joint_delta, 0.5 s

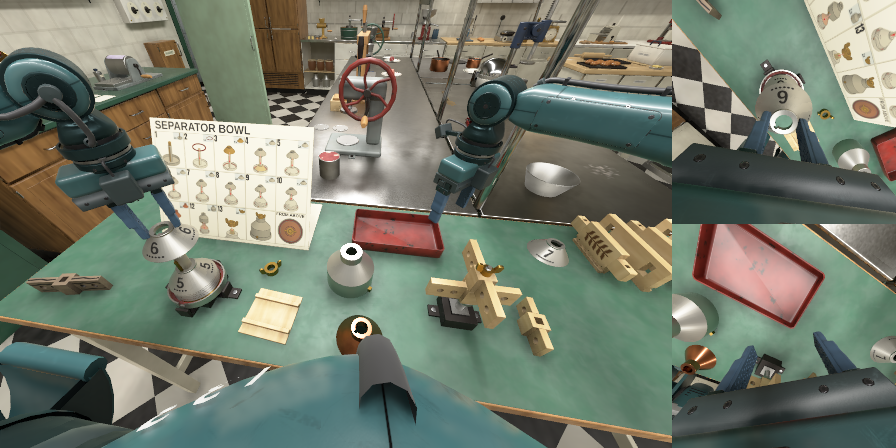R joints 104 34 -102 85 102 -87 8, 519 -167 1038, 0 0 -100, 67 -75 0, 79. L joints 111 82 -93 122 -78 102 -94, 344 352 1081, 1 -1 -100, 70 -71 2, 37. Torso joints 423. Base. Camera 111 12 1355, 71 11 -69, 15 -99 0

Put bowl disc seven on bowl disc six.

R491583481382488489301500 L500500500500500500501491 B500500500
